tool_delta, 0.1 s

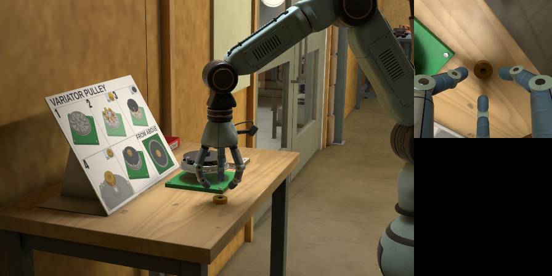R 31 432 1360, 0 100 0, -9 0 -100, 50, tips 0 -33 146, 28 17 146, -29 17 147. Base. Camera 486, 0 23 97, 100 0 0

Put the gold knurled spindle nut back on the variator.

R501500522500500500499t500500500i500500500m500500500
